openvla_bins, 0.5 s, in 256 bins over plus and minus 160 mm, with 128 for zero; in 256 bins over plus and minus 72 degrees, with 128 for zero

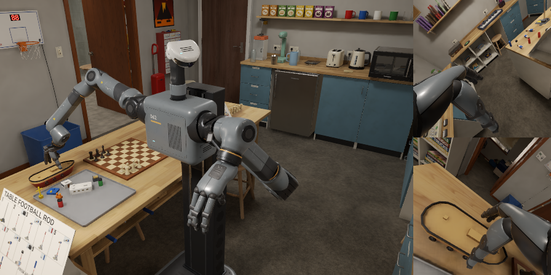R -826 146 1687, 1 92 40, -82 -22 52, 96, tips 17 -10 123, 29 104 124, 6 105 125, -13 40 66. L 6 192 808, 0 91 41, 62 -33 72, 96, tips 17 13 122, 29 -106 123, 6 -107 125, -18 -107 121. Base. Camera 914, 0 -91 -42

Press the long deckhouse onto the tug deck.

191 118 71 129 154 141 185 128 134 128 127 118 128 128 118 128 128 128 128 128 128 128 128 128 128 255 128 128 128 128 128 128 128 128 128 128 128 128 128 128 128
